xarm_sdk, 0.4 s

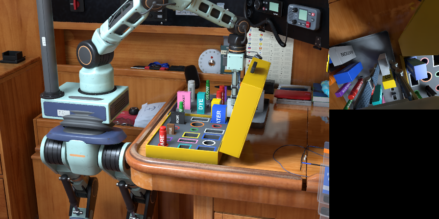R 143 -520 100, 0 0 -100, -100 0 0, 36. Base. Camera -1704 -760 720, 91 26 -34, 27 -96 -1
arm.set_servo_cartesian([143.2, -519.7, 100.3, -180.0, 0.2, -89.7])
arm.set_gripper_position(220)
base.move(0.0, 0.0, 0.0)

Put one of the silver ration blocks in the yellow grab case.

arm.set_servo_cartesian([143.5, -519.8, 94.0, -179.9, 0.1, -89.7])
arm.set_gripper_position(128)
base.move(0.1, 0.0, 0.0)
